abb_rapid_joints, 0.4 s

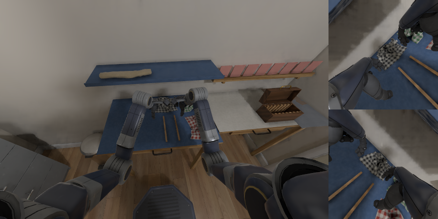R joints 8 33 -14 90 13 -87 -2, 566 -150 904, -5 4 -100, 98 21 -4, 70, tips 15 5 124, 24 90 125, 6 90 125, -10 40 66, -21 39 60. L joints -17 37 -9 83 0 -85 14, 561 6 905, -5 -3 -100, -98 21 5, 69, tips 15 -5 125, 24 -89 125, 6 -90 125, -10 -40 66, -21 -39 60. Torso joints 584. Base. Head -6 49. Camera 112 -8 1442, 65 -7 -75, -10 -100 0
T_ROB_R: MoveAbsJ [8.1,32.9,-14.2,89.9,13.2,-87.3,-1.7], vmax, fine, tool0;
T_ROB_R: g_MoveTo 70.1;
T_ROB_R: Set_thumb [15.3,4.6,124.3];
T_ROB_R: Set_index [23.7,89.6,125.2];
T_ROB_R: Set_middle [6.0,89.8,125.0];
T_ROB_R: Set_ring [-9.8,40.2,66.4];
T_ROB_R: Set_little [-21.4,38.7,59.6];
T_ROB_L: MoveAbsJ [-16.7,36.8,-8.5,83.1,-0.3,-85.5,13.6], vmax, fine, tool0;
T_ROB_L: g_MoveTo 69.4;
T_ROB_L: Set_thumb [15.1,-4.8,124.6];
T_ROB_L: Set_index [23.5,-88.9,125.2];
T_ROB_L: Set_middle [6.1,-89.5,125.3];
T_ROB_L: Set_ring [-10.1,-40.1,66.0];
T_ROB_L: Set_little [-21.4,-39.4,59.6];
Set_torso [583.7];
Set_base [0.0,0.0,0.0];
Set_head [-5.7,48.7];

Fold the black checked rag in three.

T_ROB_R: MoveAbsJ [6.1,41.6,-13.4,69.8,15.2,-82.1,-2.9], vmax, fine, tool0;
T_ROB_R: Set_thumb [15.2,4.7,124.3];
T_ROB_R: Set_index [23.8,89.5,125.2];
T_ROB_R: Set_middle [6.0,89.6,125.0];
T_ROB_R: Set_ring [-9.7,40.4,66.4];
T_ROB_R: Set_little [-21.2,38.7,59.5];
T_ROB_L: MoveAbsJ [-16.5,45.2,-6.9,63.1,2.8,-79.4,12.3], vmax, fine, tool0;
T_ROB_L: g_MoveTo 69.6;
T_ROB_L: Set_thumb [15.2,-4.2,124.6];
T_ROB_L: Set_index [23.5,-88.4,125.6];
T_ROB_L: Set_middle [6.2,-89.5,125.3];
T_ROB_L: Set_little [-21.1,-39.4,59.7];
Set_head [-5.8,48.7];
